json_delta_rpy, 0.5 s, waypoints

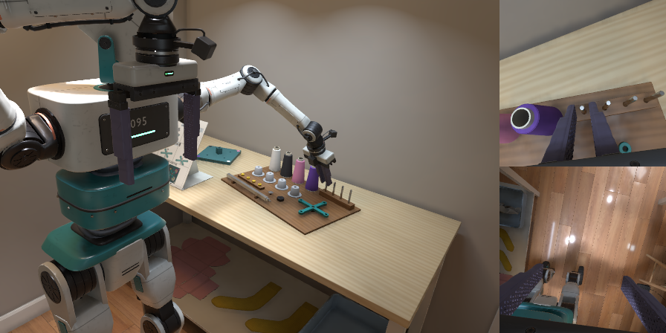R 410 -163 458, 0 0 -100, 0 -100 0, 128. L 345 769 80, 15 44 -88, 95 -32 0, 22. Base. Camera 848 -547 701, -51 76 -39, 81 58 6

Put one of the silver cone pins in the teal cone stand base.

{"right": {"position": {"x": -0.1, "y": 0.2, "z": 0.1}}, "left": {"position": {"x": 0.3, "y": 0.3, "z": -5.6}, "rotation": {"roll": 0.0, "pitch": 0.0, "yaw": -0.1}}, "base": {"forward": 0.2, "left": 0.0, "turn_left": 0.0}}
